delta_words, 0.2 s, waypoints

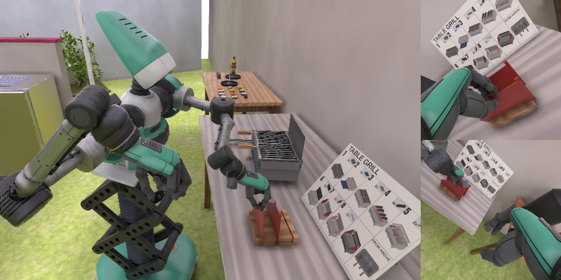R -89 344 435, 0 100 0, 98 0 17, 32, tips 15 23 124, 24 71 126, 6 71 125, -10 41 66, -21 40 60. L 172 587 682, 15 99 1, -99 15 -7, 0, tips 16 -41 124, 26 -51 124, 7 -52 125, -10 -40 64, -21 -39 58. Base. Camera 709, 1 45 89, 100 -2 0

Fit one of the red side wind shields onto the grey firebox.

R right 0t500500500m500499500r500500500l500500500 L up 3 open 1t505466481i493515492m498519489r500500498l501500498 B500500500
